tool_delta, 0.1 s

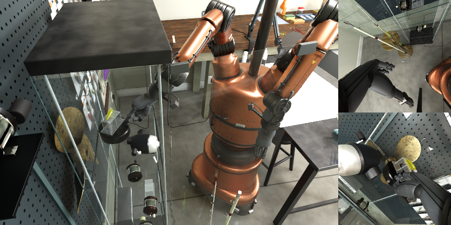R -107 548 599, -9 100 -1, -98 -9 -16, 0, tips 28 66 80, 24 93 101, 4 34 54, -8 32 49. L 359 702 618, 28 86 42, 41 -50 76, 81, tips 13 10 103, 18 -89 104, 3 -89 105, -11 -90 102. Camera 962, -1 65 76, 100 2 0

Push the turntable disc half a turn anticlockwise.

R487501502501500500500t500499500i500499500m500501500r500500500 L500500500
